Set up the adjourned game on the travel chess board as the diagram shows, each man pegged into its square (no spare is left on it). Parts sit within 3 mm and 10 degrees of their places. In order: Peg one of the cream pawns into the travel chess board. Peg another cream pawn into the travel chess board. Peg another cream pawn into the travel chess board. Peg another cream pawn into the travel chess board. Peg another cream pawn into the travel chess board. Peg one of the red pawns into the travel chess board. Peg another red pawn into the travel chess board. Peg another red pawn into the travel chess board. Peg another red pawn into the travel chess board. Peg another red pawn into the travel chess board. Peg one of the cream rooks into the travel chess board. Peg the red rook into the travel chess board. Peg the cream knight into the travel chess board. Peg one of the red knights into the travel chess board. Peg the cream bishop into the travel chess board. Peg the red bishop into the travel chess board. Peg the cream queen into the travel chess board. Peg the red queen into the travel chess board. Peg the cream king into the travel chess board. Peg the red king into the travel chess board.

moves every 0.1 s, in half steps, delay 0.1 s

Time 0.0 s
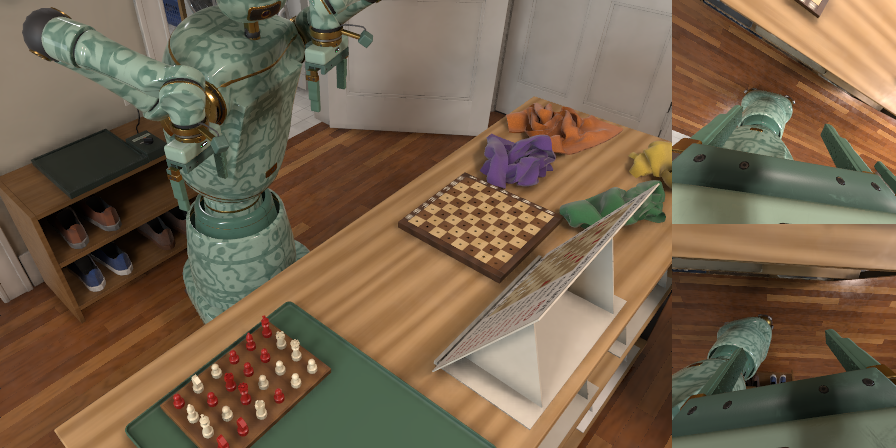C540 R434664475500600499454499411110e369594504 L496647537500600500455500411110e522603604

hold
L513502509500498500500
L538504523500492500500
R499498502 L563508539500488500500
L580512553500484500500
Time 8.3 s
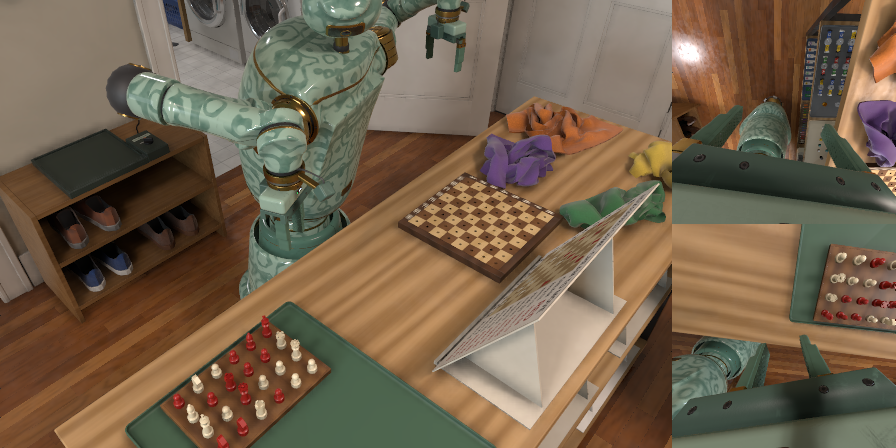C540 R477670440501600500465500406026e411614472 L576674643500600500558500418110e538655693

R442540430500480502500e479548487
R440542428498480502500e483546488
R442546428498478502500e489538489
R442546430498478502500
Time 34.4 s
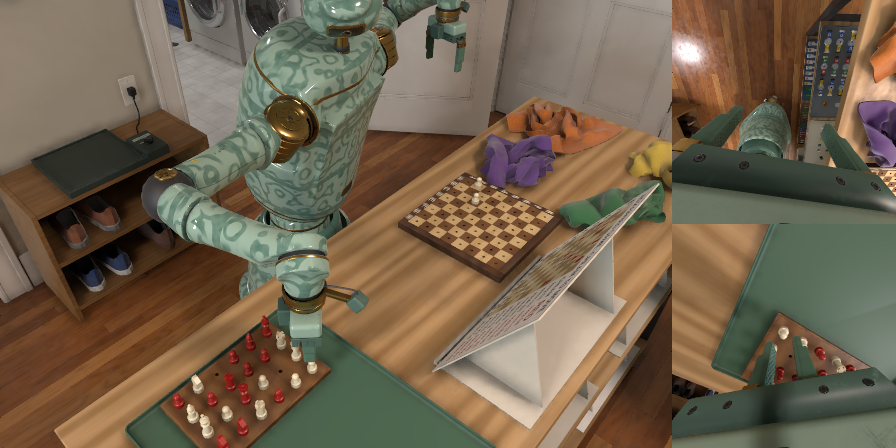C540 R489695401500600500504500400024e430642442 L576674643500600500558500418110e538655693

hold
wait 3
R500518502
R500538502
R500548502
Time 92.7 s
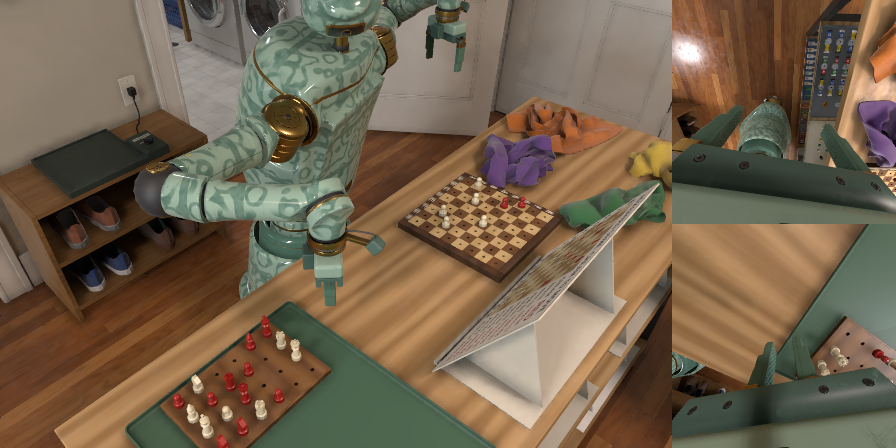C540 R495693428500600500504500400024e426640445 L576674643500600500558500418110e538655693

R414502431e461486536
R414504431e468496530
R414506431
R420506434
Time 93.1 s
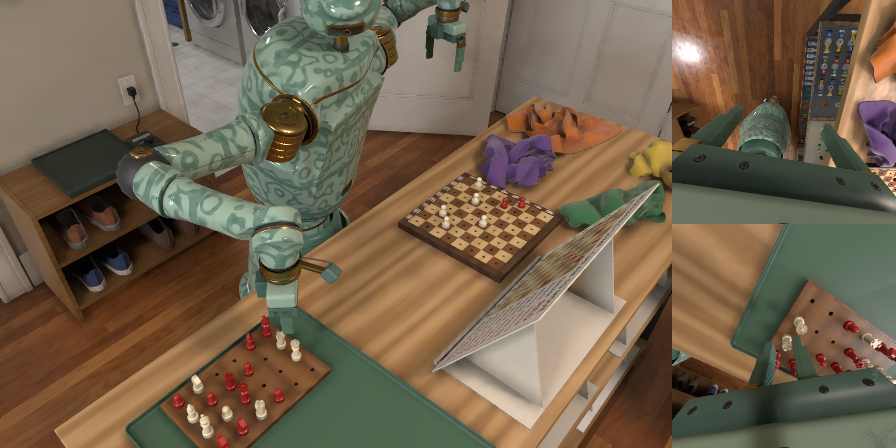C540 R476694413500600500504500400024e417637452 L576674643500600500558500418110e538655693

R427506441
R441504452
R460502467
R480502481
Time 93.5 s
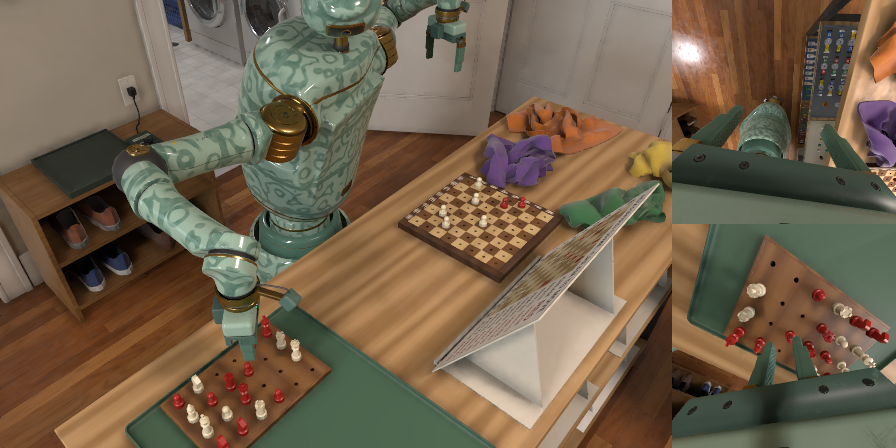C540 R462695401501600500504500400024e414637455 L576674643500600500558500418110e538655693

hold
hold
hold
hold
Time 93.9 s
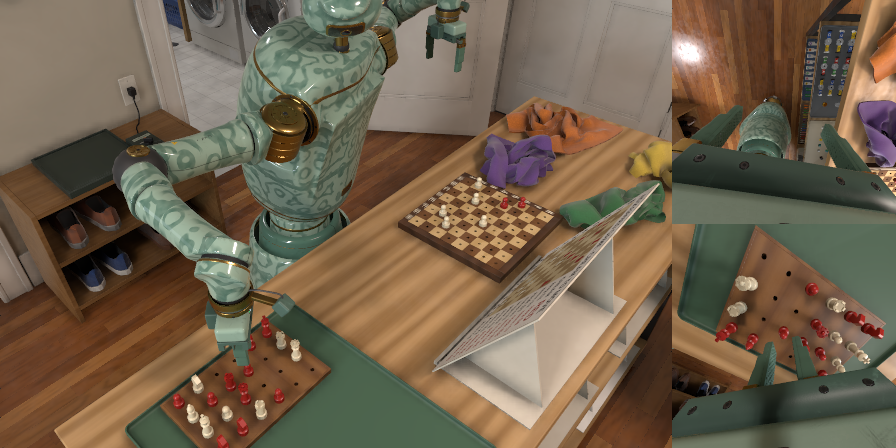C540 R460695399500600500504500400024e414638455 L576674643500600500558500418110e538655693

hold
hold
R502498500
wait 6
R498520502e498512500
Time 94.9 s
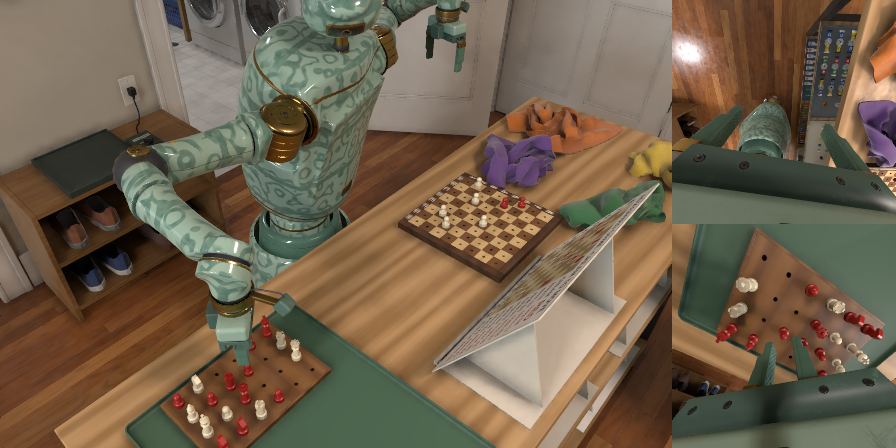C540 R461695399500600500504500400024e414638455 L576674643500600500558500418110e538655693

R498538502
R500546502
R500544500
R500534500
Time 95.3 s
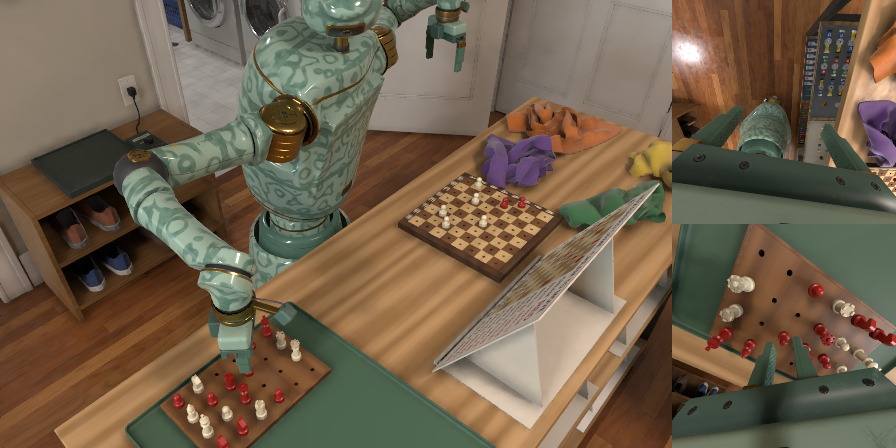C540 R460702399500600500504500400024e414640455 L576674643500600500558500418110e538655693

R500524500
R500514502
R498506502
hold
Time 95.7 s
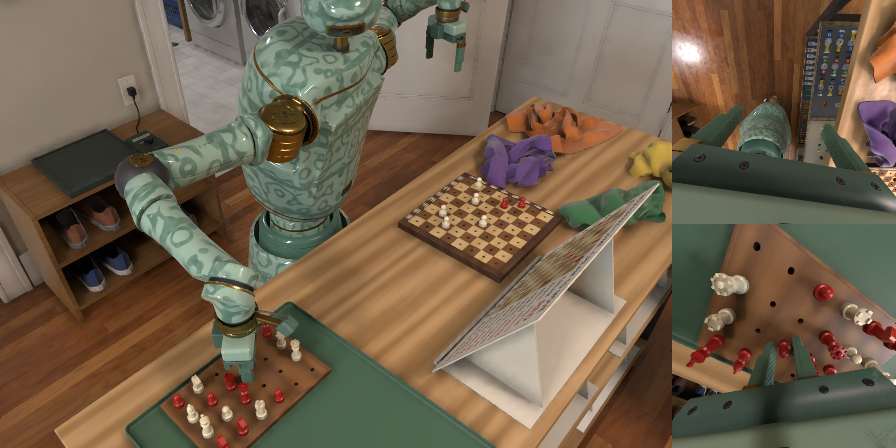C540 R461707399500600500504500400024e415641454 L576674643500600500558500418110e538655693

hold
R500498500500500500476
hold
R500500500
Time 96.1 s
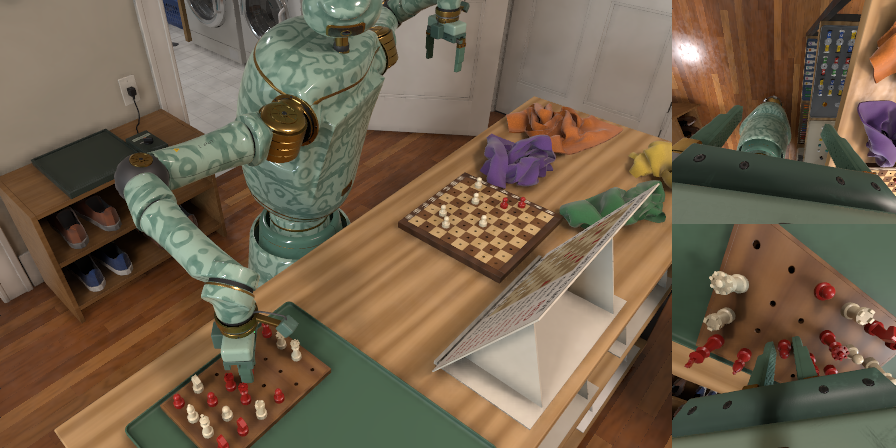C540 R460708399500600500504500400017e415641454 L576674643500600500558500418110e538655693

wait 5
R498500500
hold
hold
hold
R500488500
R500474500
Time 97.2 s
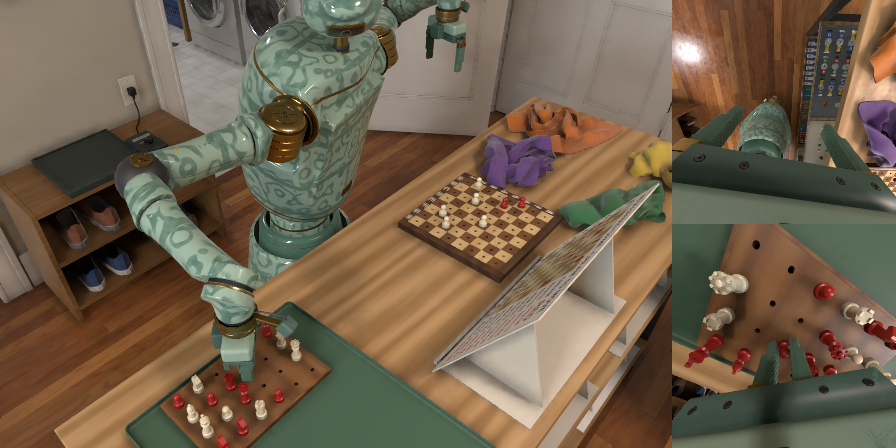C540 R460708399500600500504500400016e415641454 L576674643500600500558500418110e538655693

R500460502
R501454504e498496504
R522456517e500496500
R546460532e507492495
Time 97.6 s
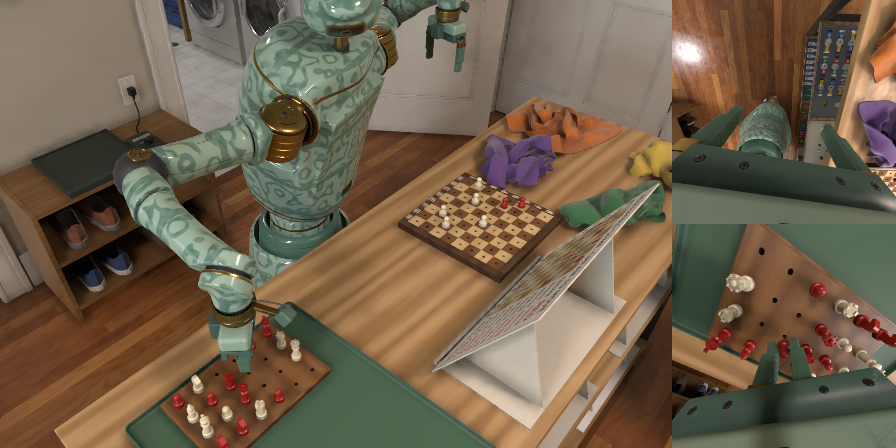C540 R460700400500600500504500400016e414639455 L576674643500600500558500418110e538655693

R567464549502502500500e513488490
R579468558e518490484
R585476561500502500500e523496479
R585488561500502500500e530502471
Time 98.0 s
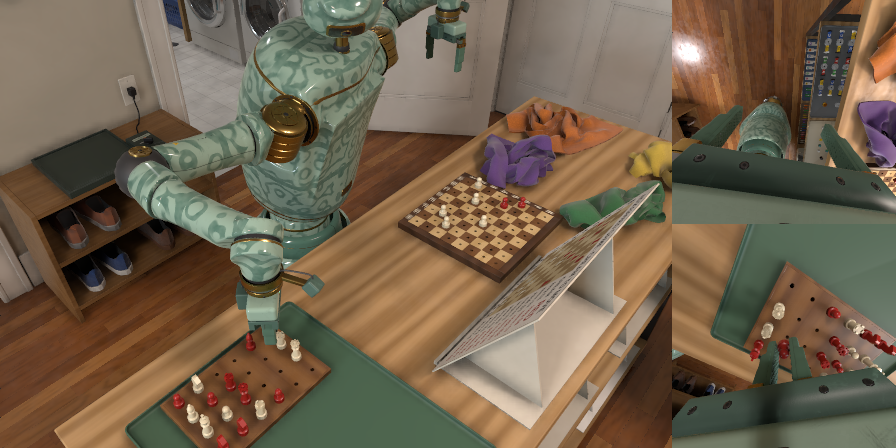C540 R474692409500600500503500400016e416637453 L576674643500600500558500418110e538655693

R585496563e536508466
R585496563502502498500e543514463
R585496563e554522458
R585498561500502498500e560538455
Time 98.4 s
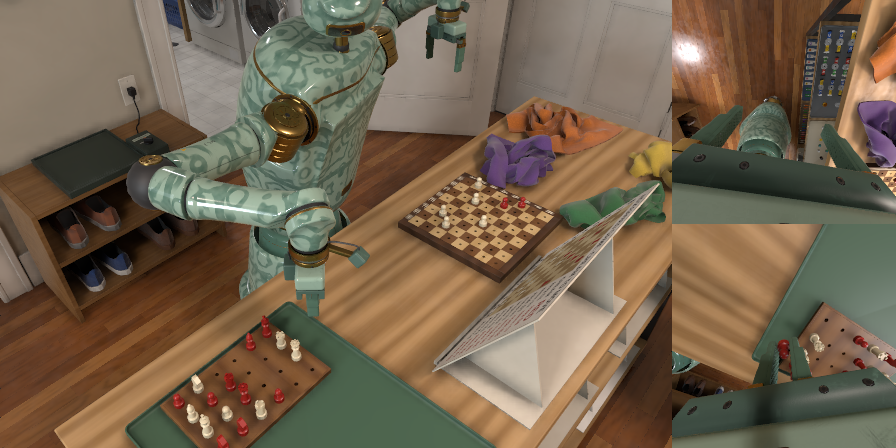C540 R492690423499600499501499400016e424639446 L576674643500600500558500418110e538655693

R585500561500504500500e570548454
R585500561
R585502561
R585500561500502498500
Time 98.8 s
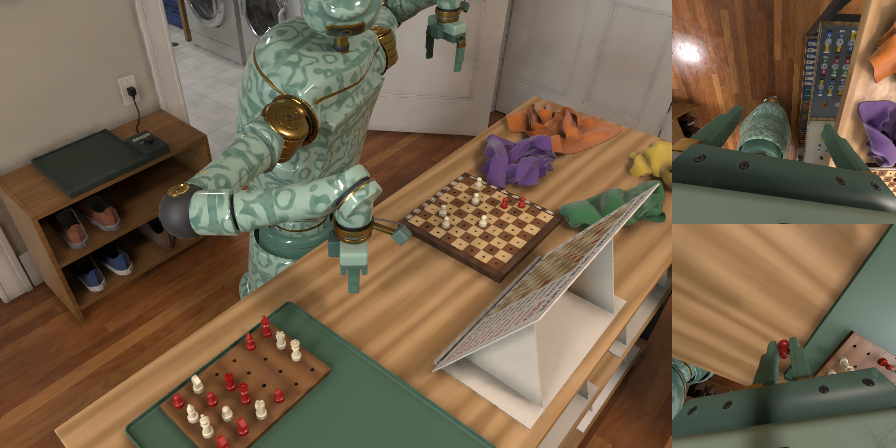C540 R510690436499600500499500400016e440648437 L576674643500600500558500418110e538655693

R585500561
R585502561500504500500
R585502561
R583502561e603500499
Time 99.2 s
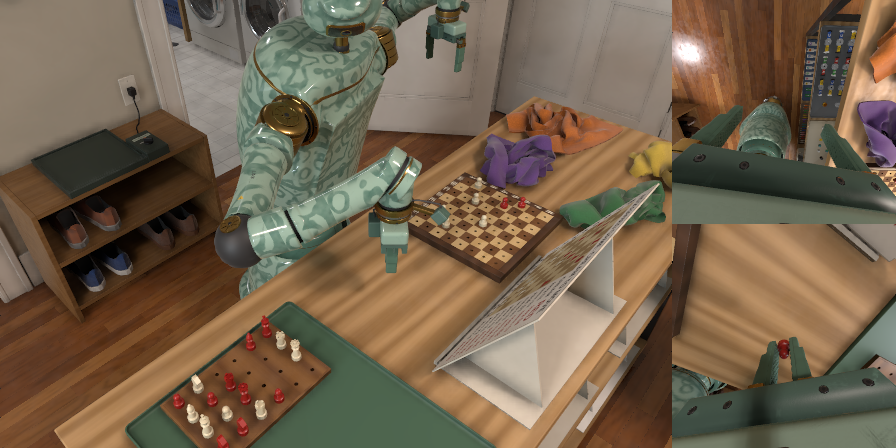C540 R531691451499600500497500400016e469660431 L576674643500600500558500418110e538655693

R583504561500502498500
R583504563
R585506561500504498500
R585506561
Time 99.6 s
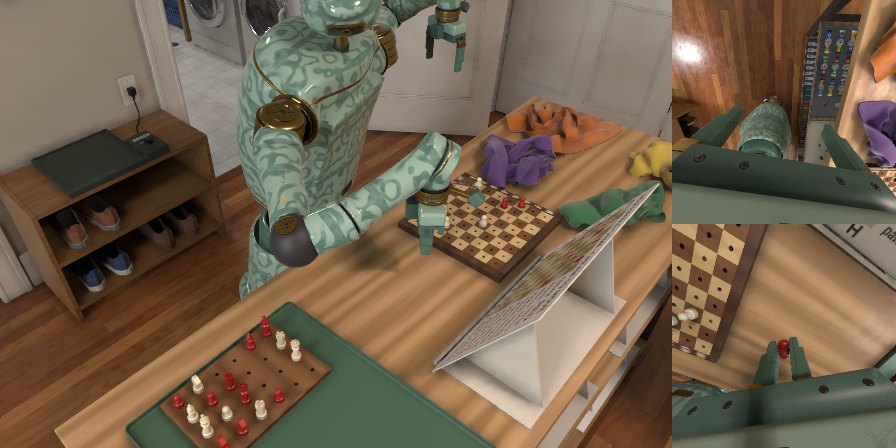C540 R547692463499600500496500400016e486659433 L576674643500600500558500418110e538655693

R585508561e594512536
R585508561500502498500e592514542
R583510561500504498500e587512547
R583510559e582510552
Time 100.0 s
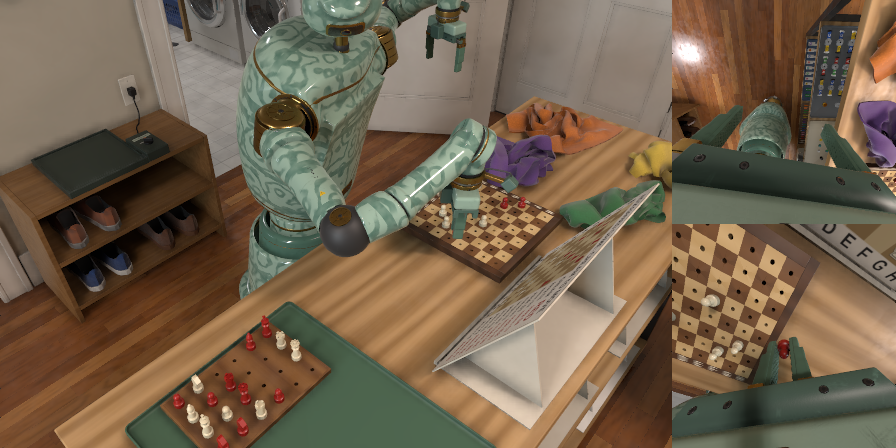C540 R565693477499600500494500400016e507660441 L576674643500600500558500418110e538655693

R580508556500502496500e574510555
R572508551500502496500e564510556
R557508541
R541506529502502498500
